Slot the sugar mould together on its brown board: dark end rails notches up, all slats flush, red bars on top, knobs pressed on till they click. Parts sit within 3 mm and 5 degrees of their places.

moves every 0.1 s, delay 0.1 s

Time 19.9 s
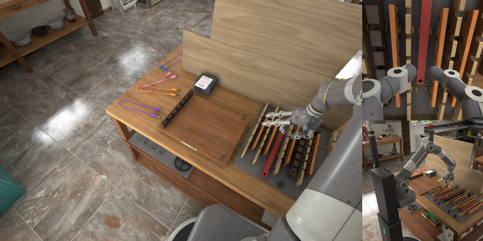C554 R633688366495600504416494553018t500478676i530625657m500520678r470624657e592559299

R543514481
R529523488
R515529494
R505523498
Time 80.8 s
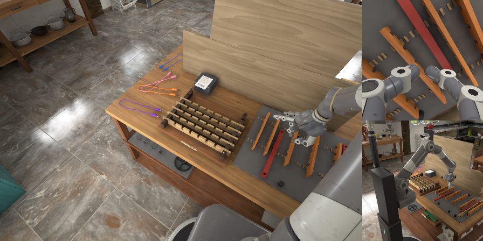C554 R638688360498600508465492593008t500483676i530625657m500515678r470625657e594556294

R548500471499487500500
R547500472499487500500
R546500473500487500500
R546500472500487500500
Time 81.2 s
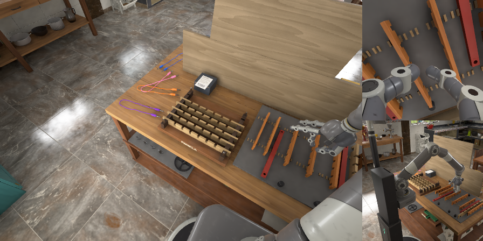C554 R659688348496600507446492584008t500483676i530625657m500515678r470625657e606560287

R547500472500487499500
R547500472500487499500
R547500472500487500500
R547501472499487500500
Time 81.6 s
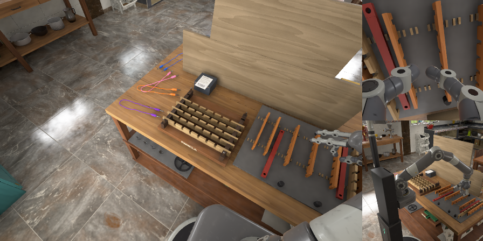C554 R680688336495600506430493571008t500483676i530625657m500515678r470625657e617566280

R546507474499487500500
R541515477500487499500
R528525483500492499500
R514529491
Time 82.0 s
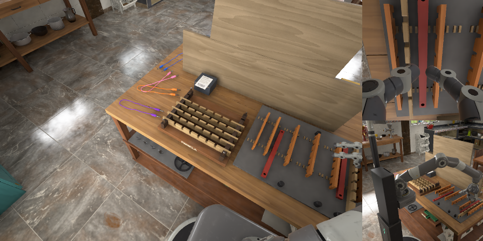C554 R699691324494600504417493556008t500483676i530625657m500515678r470625657e628579275

R505522498
R501512501500500499500
hold
R499501500
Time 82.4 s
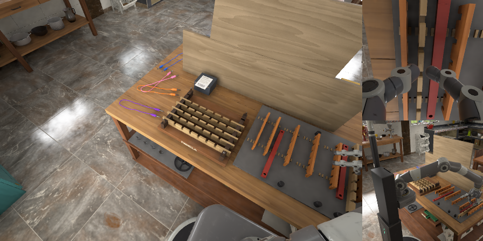C554 R704700322494600504416493554008t500483676i530625657m500515678r470625657e632586275

hold
hold
R500508500
R499515500
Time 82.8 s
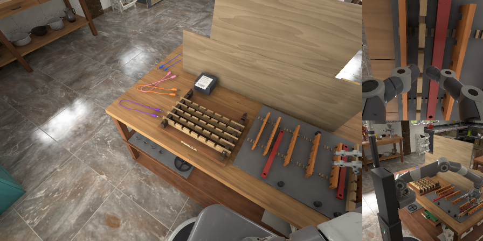C554 R703701322494600504416493554008t500483676i530625657m500515678r470625657e632586275

R499515500
R500511500
R500508500
R500507500
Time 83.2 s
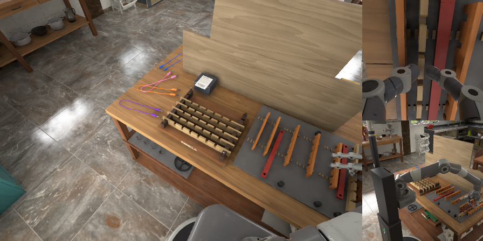C554 R703706322494600504416493554008t500483676i530625657m500515678r470625657e633589275

hold
R500502500
Rm500496500
Rm500495500
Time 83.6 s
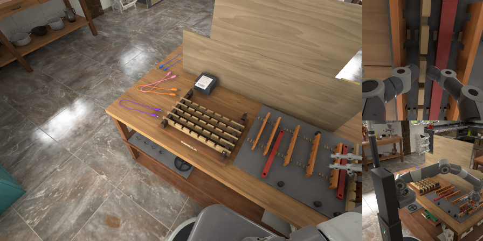C554 R703709322494600504416493554009t500483676i530625657m500515678r470625657e634590276

Rt500501499m500499499
Rt500507497i500497503m500492496r500497503
Rt500513495i500493506m500485492r500493506
Rt500515494m500480490r500493506
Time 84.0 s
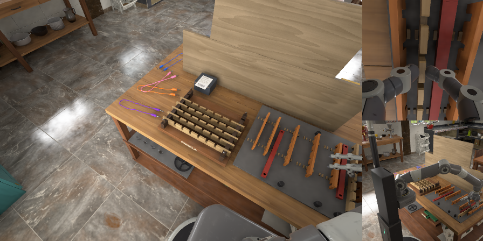C554 R703709322494600504416493554008t500483676i530625657m500514678r470625657e634590276

R500498500i500492506m500480491r500492506
R500491500i500492506r500492506
R499481500i500492506r500492506
R499467500i500492505r500492505
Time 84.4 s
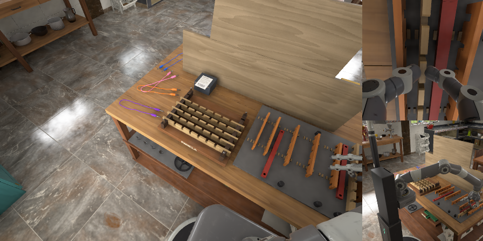C554 R703707322494600504416493554004t500485675i530615665m500513677r470615665e633590275

R498456502i500492505r500492505
R489454508500503500500i500492505r500492505
R478459515500506500500i500492505r500492505
R466474523500509501500i500493504
